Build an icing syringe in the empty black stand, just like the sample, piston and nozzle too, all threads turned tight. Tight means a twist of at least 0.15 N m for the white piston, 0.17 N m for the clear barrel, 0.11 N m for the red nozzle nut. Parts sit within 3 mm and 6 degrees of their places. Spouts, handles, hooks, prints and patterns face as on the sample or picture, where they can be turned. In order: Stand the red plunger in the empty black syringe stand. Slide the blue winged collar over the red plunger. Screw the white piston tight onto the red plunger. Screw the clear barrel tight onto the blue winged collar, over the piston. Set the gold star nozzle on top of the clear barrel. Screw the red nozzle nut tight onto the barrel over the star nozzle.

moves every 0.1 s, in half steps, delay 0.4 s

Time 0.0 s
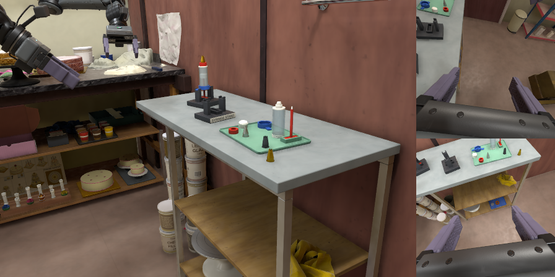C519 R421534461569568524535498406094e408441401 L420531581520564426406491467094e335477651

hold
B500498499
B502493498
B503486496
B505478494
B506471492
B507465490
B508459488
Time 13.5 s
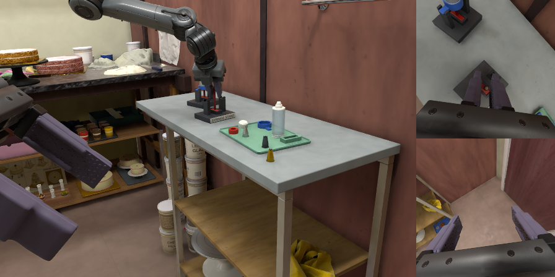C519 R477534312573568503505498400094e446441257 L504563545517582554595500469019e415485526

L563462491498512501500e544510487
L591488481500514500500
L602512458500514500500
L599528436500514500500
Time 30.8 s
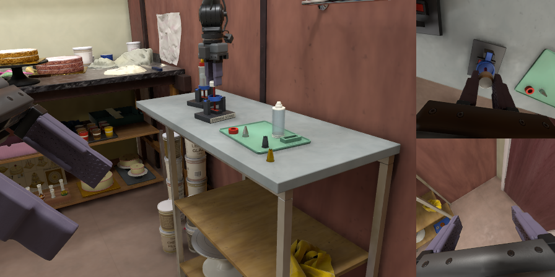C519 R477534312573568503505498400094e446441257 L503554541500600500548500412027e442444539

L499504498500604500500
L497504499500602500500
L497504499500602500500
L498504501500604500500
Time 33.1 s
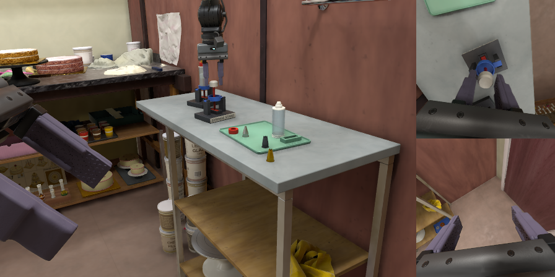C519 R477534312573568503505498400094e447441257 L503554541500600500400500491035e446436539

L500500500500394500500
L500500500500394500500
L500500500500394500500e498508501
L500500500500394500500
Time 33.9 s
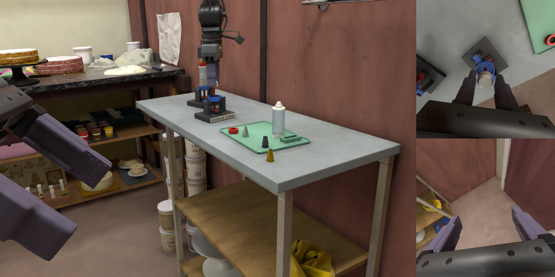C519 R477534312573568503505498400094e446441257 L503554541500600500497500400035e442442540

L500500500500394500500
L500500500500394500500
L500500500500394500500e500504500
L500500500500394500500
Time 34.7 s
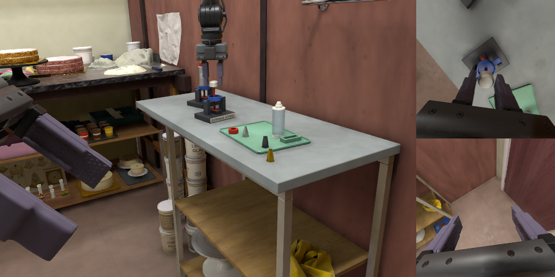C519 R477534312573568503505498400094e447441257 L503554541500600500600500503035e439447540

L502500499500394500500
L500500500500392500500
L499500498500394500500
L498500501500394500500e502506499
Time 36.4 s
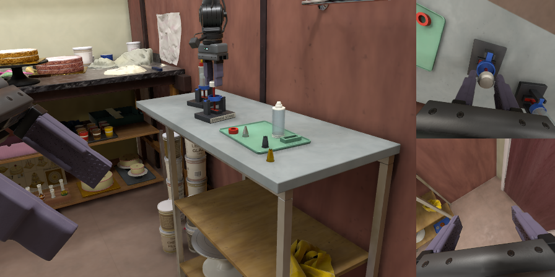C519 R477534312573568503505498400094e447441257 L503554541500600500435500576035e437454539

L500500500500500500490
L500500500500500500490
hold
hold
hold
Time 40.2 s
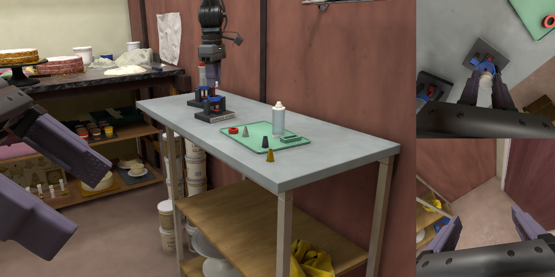C519 R477534312573568503505498400094e447441257 L503555541501600500436501423026e444440539

L500500500500538500500
L500500500500512500500
hold
hold
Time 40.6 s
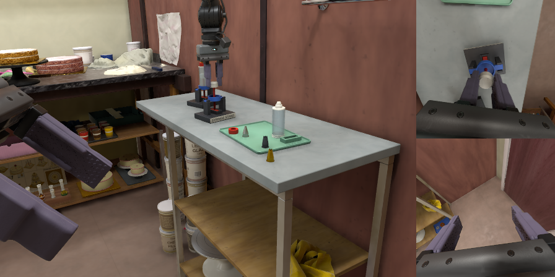C519 R477534312573568503505498400094e447441257 L503555541500600500401500484026e446437539

L500500500500500500510
L500500500500500500509
hold
hold
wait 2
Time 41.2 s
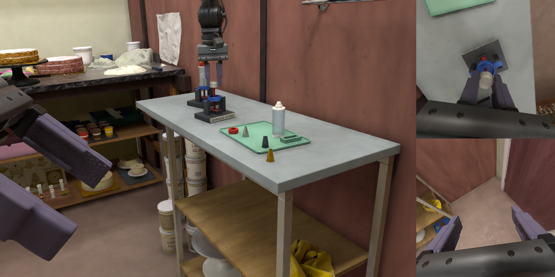C519 R477534312573568503505498400094e447441257 L503555541500600500400500495026e446437539

L500500500500486500500
L500500500500460500500
L500500500500432500500
L500500500500410500500
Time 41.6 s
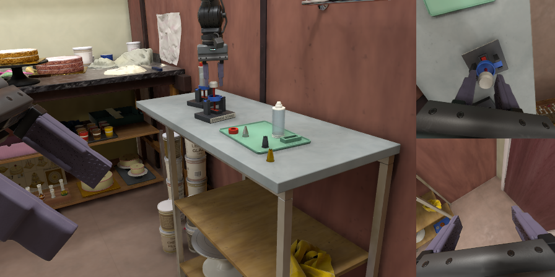C519 R477534312573568503505498400094e447441257 L503555541500600500400500495035e446437539

L500500500500400500500
L498500501498396501500
L500500500498394501500
L500500500501394502500e496508499
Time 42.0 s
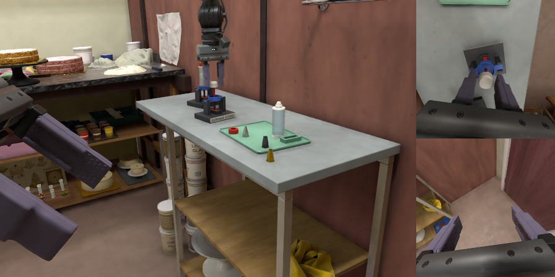C519 R477534312573568503505498400094e447441257 L503555541500600500409500458035e445439539

L500500500501394502500
L500500500500394500500
L500500500500394500500
L500500500500396500500
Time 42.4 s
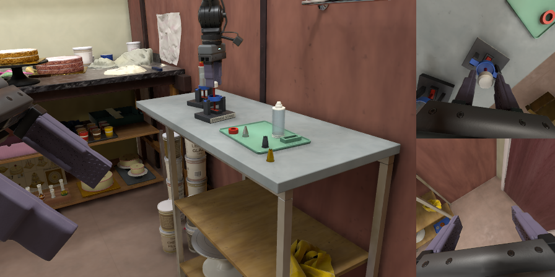C519 R477534312573568503505498400094e447441257 L503555541500600499467500406035e443442539

L500500500500394500500
L498500501500394500500e498508501
L500500500500394500500
L502500499500396500500
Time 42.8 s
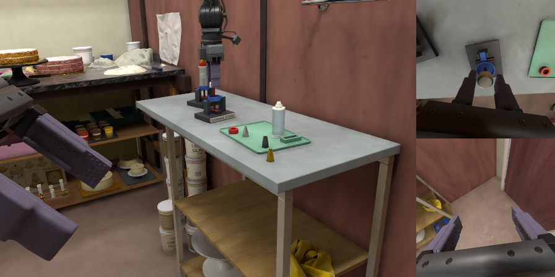C519 R477534312573568503505498400094e447441257 L503555541500600499545500411035e441445540

L500502500501396502500
L500500500501394502500
L502500499500394500500
L500500500500394500500
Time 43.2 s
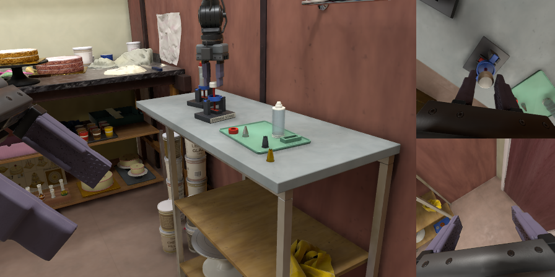C519 R477534312573568503505498400094e447441257 L503555541500600500596499471035e440447540

L500500500500394500500e496506499
L500500500500394500500
L500500500500394500500
L498500501500394500500
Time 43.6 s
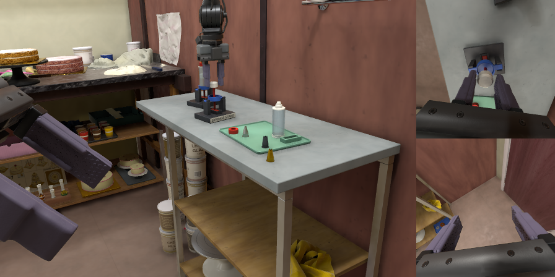C519 R477534312573568503505498400094e447441257 L503555541500600500587500549035e438450539

L500500500500394500500
L500500500500396500500
L499500498500396500500e502506499
L500500500500394500500
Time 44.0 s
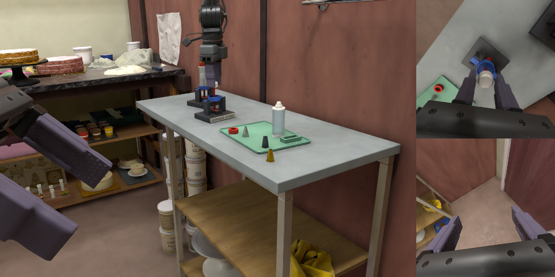C519 R477534312573568503505498400094e447441257 L503555541500600500524500597035e437453539

L503500501500404500500
L500500500498422501500
L499500498500448500500
L500500500500476500500
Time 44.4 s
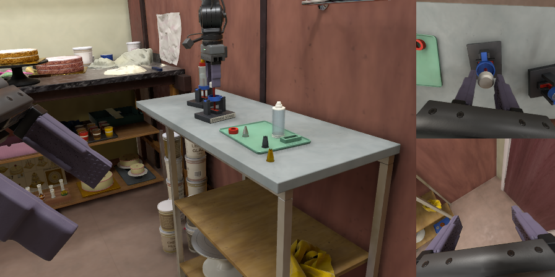C519 R477534312573568503505498400094e447441257 L503555541500600500447500585035e437454539

hold
hold
L498500501500500500491
hold
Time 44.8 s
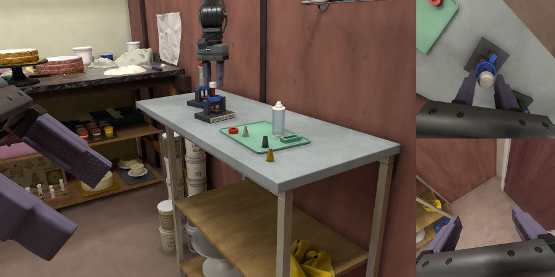C519 R477534312573568503505498400094e447441257 L503555541500600500412500548035e436456538

L500500500
hold
hold
hold
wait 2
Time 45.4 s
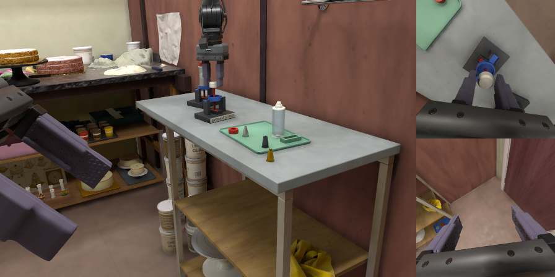C519 R477534312573568503505498400094e447441257 L503555541500600500412500547030e436456538

L500500500500528500500
L500500500500558500500
L500500500500582500500
L500500500500598500500
L500500500500604500500e505484502
L500500500500606500500
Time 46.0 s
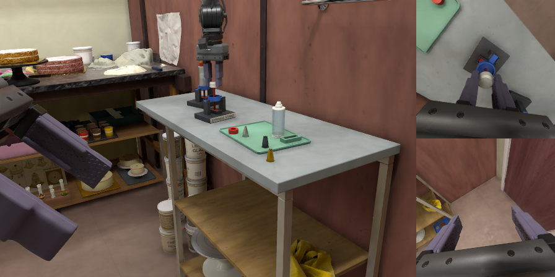C519 R477534312573568503505498400094e447441257 L503555541500600500420500560027e436456538

L500500500500606500500
L502500499499606498500
L500500500499606498500
L500500500500606500500
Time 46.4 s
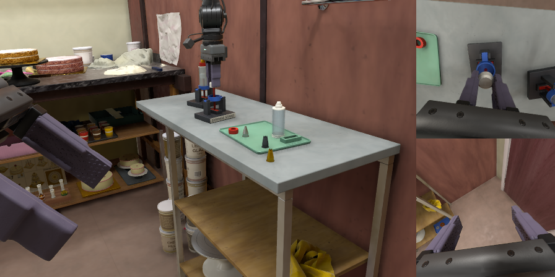C519 R477534312573568503505498400094e447441257 L503555541500600500471500596027e437454539

L500500500500606500500e509484501
L502500499500608500500
L500500500500608500500
L500500500502606499500
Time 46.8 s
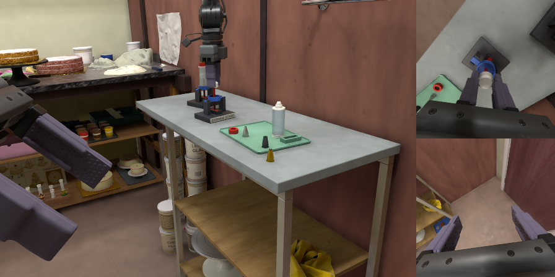C519 R477534312573568503505498400094e447441257 L503555541500600500558500581027e438451539

L500500500499606498500
L501500502499606498500
L501500502500606500500e506484500
L500500500500606500500
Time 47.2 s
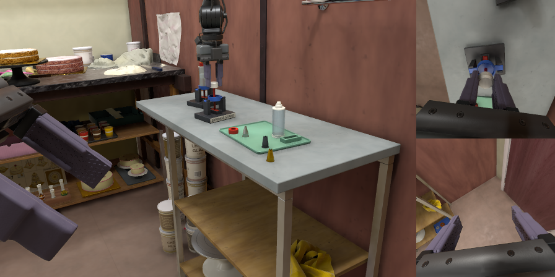C519 R477534312573568503505498400094e447441257 L503555541500600500599500513027e440448539

L501502497500606500500
L499502498500608500500
L500500500500608500500
L500500500499608498500e511482501
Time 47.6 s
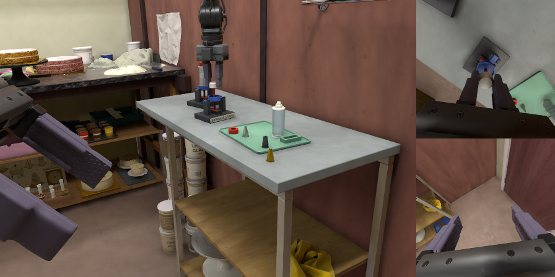C519 R477534312573568503505498400094e447441257 L503555541500600500578500437028e441446539

L500500500499608498500
L500500500500606500500
L500500500500606500500
L500500500500604500500
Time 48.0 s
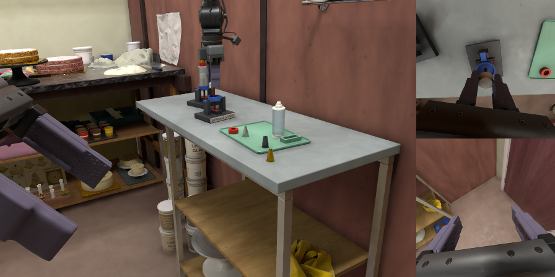C519 R477534312573568503505498400094e447441257 L503555541500600500508500400028e443443539

L500500500500590500500
L500500500500570500500
L500500500500538500500
L500500500500512500500
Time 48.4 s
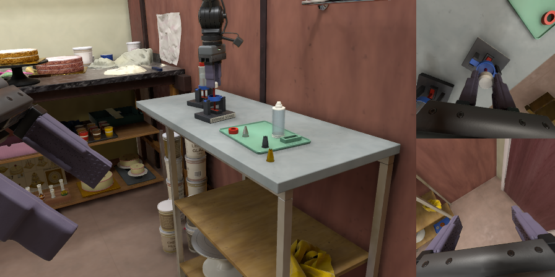C519 R477534312573568503505498400094e447441257 L503555541500600500441500419028e444440539

hold
L500500500500500500495
hold
hold
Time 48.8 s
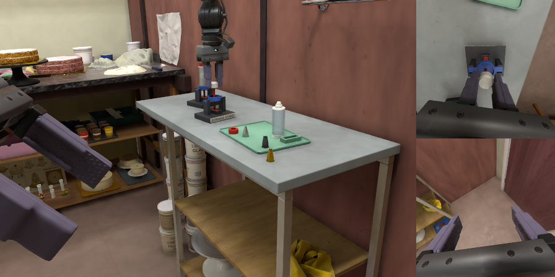C519 R477534312573568503505498400094e447441257 L503556541500600500409500459027e445439539

hold
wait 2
L500500500500504500500
L500500500500522500500
L500500500500538500500
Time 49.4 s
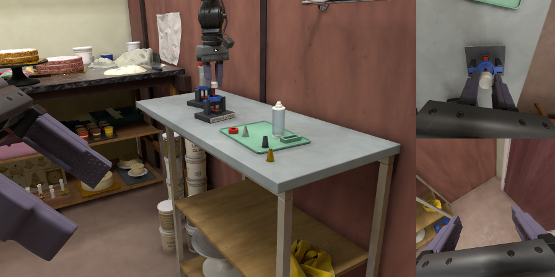C519 R477534312573568503505498400094e447441257 L503556541500600500409500459027e445439539

L500500500500530500500
hold
L499500498500504500500
hold
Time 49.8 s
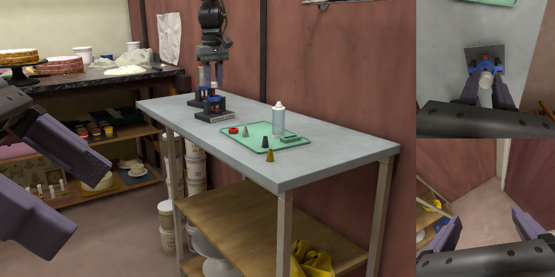C519 R477534312573568503505498400094e447441257 L503556541500600500404500472028e445438539

L500500500500502500513
hold
hold
hold
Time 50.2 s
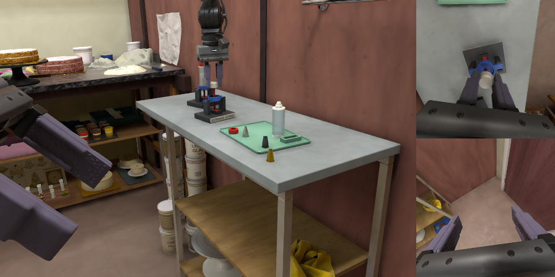C519 R477534312573568503505498400094e447441257 L503556541500600500403500477027e446438539

hold
hold
L501486497500498500500
L504472494500490500500
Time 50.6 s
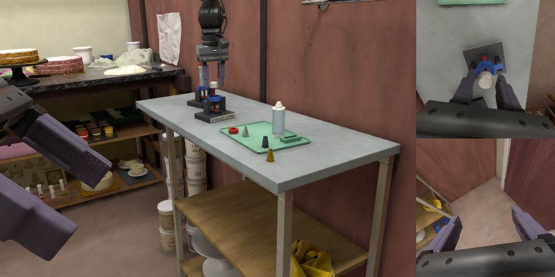C519 R477534312573568503505498400094e447441257 L503556541500600500403500478040e446438539

L518472479500470500500
L532482457500448500511e524496490
L551490432500430500500
L565494418500418500500
L567498413498410501500
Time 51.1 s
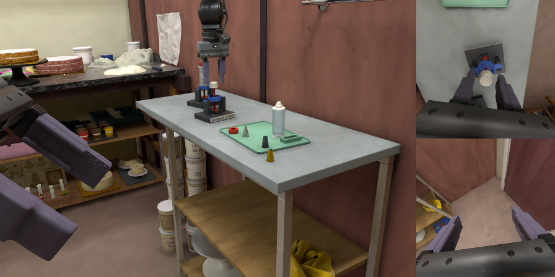C519 R477534312573568503505498400094e447441257 L504551539500600500406500467040e445436539

L566502414500406500500
L566506414500404500500
L566506416500402500500
L566508416500402500500
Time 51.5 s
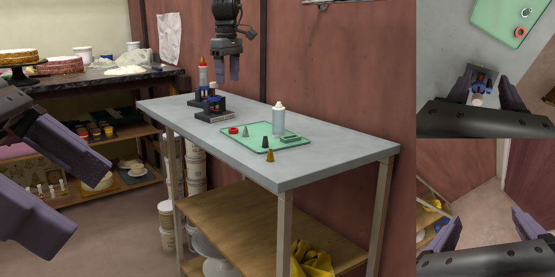C519 R477534312573568503505498400094e446441257 L517549522500600500441500420051e456439533

L566508414500404500500
L564510415500410500500
L560510422500418500500
L546510442500430500500
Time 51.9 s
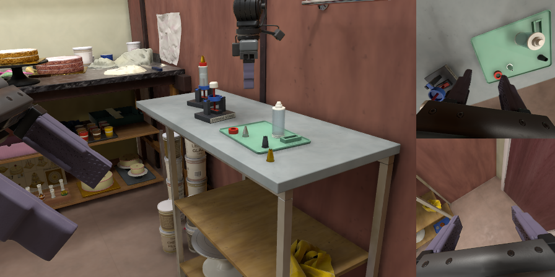C519 R477534312573568503505498400094e446441257 L532551503500600500511500401051e469447521

L529508462500446500500
L515504482502470499500
hold
hold
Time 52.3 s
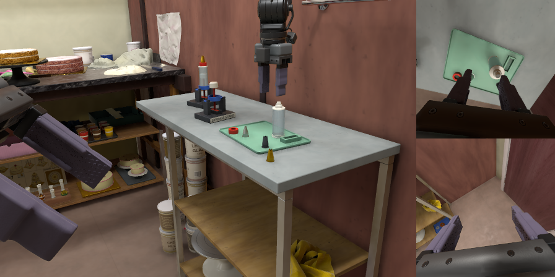C519 R477534311573568502505498400094e446441257 L544553487500600499567500426051e480454504

hold
hold
L500518500
L500536500
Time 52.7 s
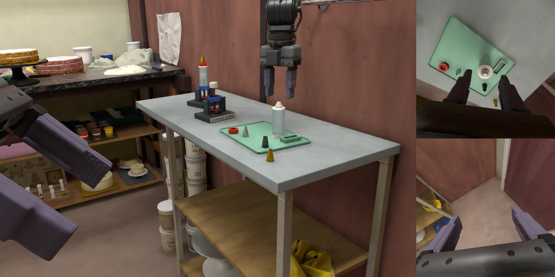C519 R477534312573568503505498400094e447441257 L546554484500600500576500435051e482455501

L497552499
L500554500
L500546500
L500530500
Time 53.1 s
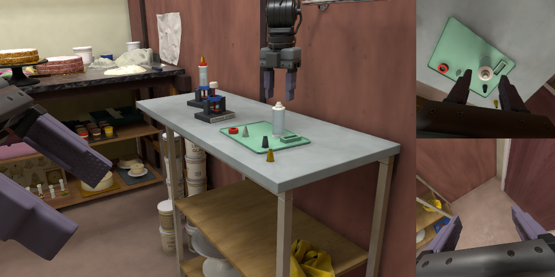C519 R477534312573568503505498400094e447441257 L546558484500600500576500435051e482457499

L500516500
hold
hold
L501500502500500500481
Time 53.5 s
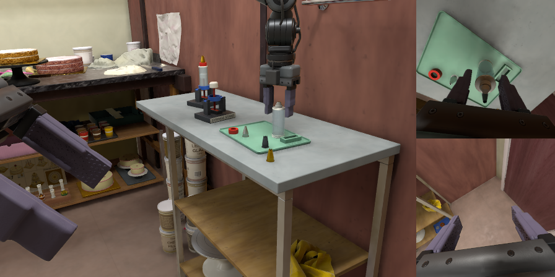C519 R477534311573568503505498400094e447441257 L546567484500600500576500435051e483461494

hold
hold
hold
hold
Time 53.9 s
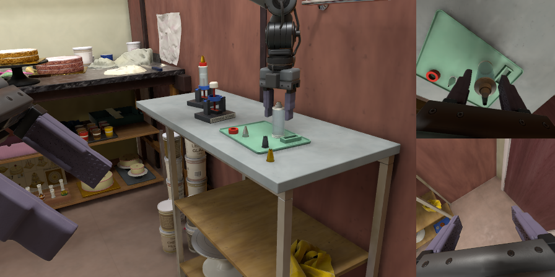C519 R477534312573568503505498400094e447441257 L546568484500600500576500435051e483463492

hold
hold
hold
L499478503500492500497
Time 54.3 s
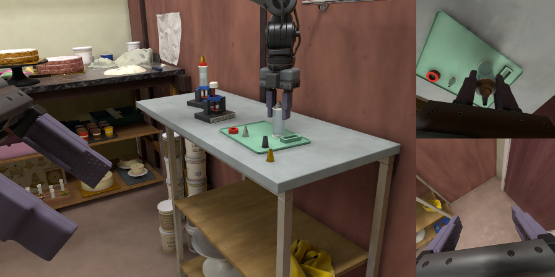C519 R477534312573568503505498400094e447441257 L546568484500600500576500435034e483463492

L494454508500478500500
L479436531500450500500e473472575
L460430550500420500500e454474594
L448436564500404500500e443480594
L448446569498398501500e439484582
L449456568498394501500e444478570
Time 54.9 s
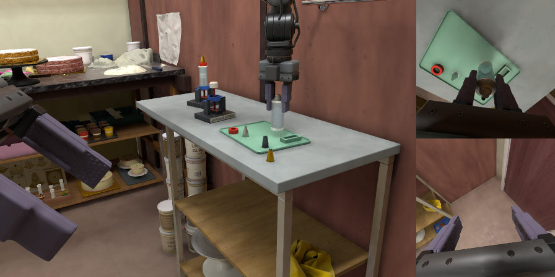C519 R477534311573568503505498400094e447441257 L544559487500600500587500451034e480459502

L451464566500394500500e449474560
L450470564501394502500e450472551
L449472562499394503500e451470547
L452474563498394501500e445472544
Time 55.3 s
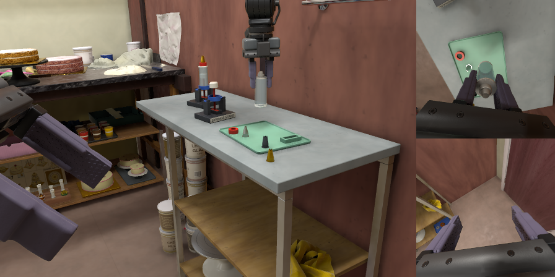C519 R477534312573568503505498400094e447441257 L533547502501600500597499526034e467454521

L451474566500394500500e444476540
L449476566500394500500e443482537
L448478569498394501500e440486533
L444482572498394501500
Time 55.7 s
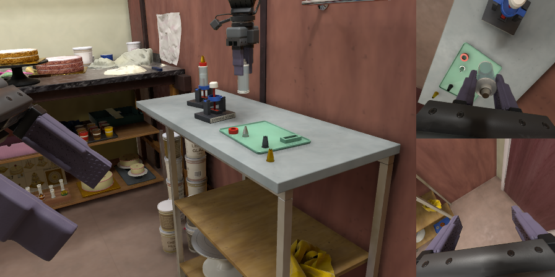C519 R477534312573568503505498400094e447441257 L523541514500600500557500582034e458449529

L444484572501396502500
L454494558501406502500
L468502541500422500500
L484504520500454500500
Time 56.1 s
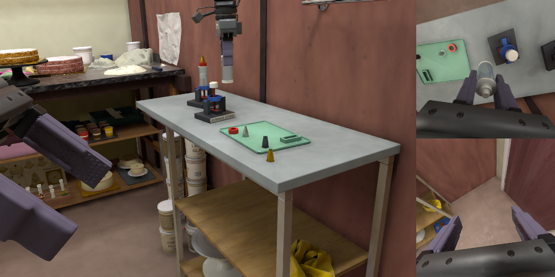C519 R477534312573568503505498400094e447441257 L510535531501600500469500595034e441444539

L496500506
L503498501500498500500
L501500502
L500504500
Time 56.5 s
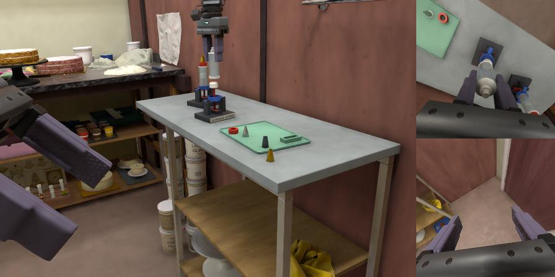C519 R477534312573568503505498400094e447441257 L503535541500600500423500564034e434444542

L499516498
L500528500
L500540500
L500546500
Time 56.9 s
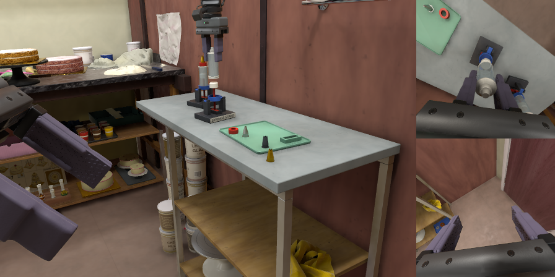C519 R477534312573568503505498400094e447441257 L503535541500600500422500563034e434444542

L500546500
L500542500
L500532500
L500522500499504498500
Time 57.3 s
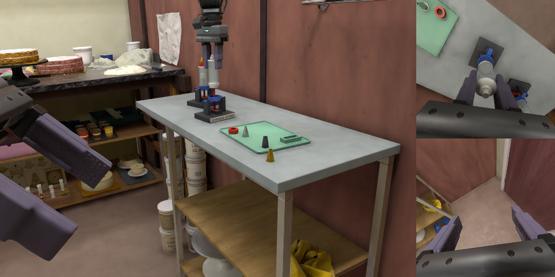C519 R477534312573568503505498400094e447441257 L503543541500600500423500563034e435448541

L501510502499526498500
L498502501500552500500e503490501
L499502498502576499500
L499502498500594500500
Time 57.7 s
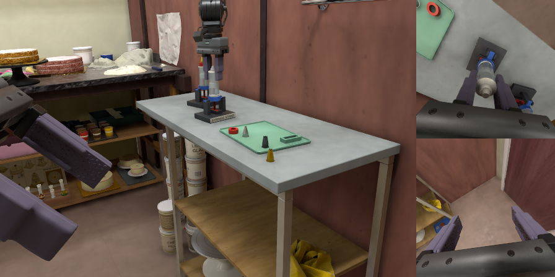C519 R477534312573568503505498400094e447441257 L503551541500600500423500564034e436451540

L500502500500602500500
L500502500500602500500
L500502500500602500500e509484501
L499502498500602500500
